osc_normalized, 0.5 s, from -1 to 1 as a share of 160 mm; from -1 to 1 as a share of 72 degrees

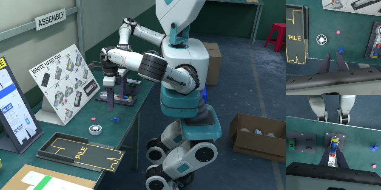R 346 -25 41, 0 0 -100, 25 97 0, 25. L 380 220 106, 0 0 -100, 0 -100 0, 26. Base. Camera 235 1311 755, 0 -88 -47, -100 -2 4

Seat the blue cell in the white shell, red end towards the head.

[0.010, -0.003, 0.058, 0.000, 0.000, 0.000, 0.61, 0.000, 0.000, 0.000, 0.000, 0.000, 0.000, 0.60, 0.000, 0.000, 0.000]
